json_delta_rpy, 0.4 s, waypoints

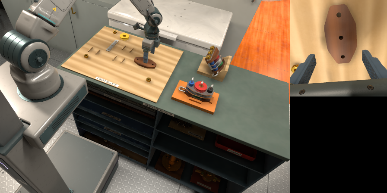R 538 -263 876, 0 -1 -100, 100 -4 0, 82. Base. Camera -315 -535 1585, 62 20 -76, 38 -92 7

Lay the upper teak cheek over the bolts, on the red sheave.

{"arm": {"position": {"x": 7.5, "y": 21.9, "z": -20.9}, "rotation": {"roll": 0.1, "pitch": 0.0, "yaw": 0.0}}}
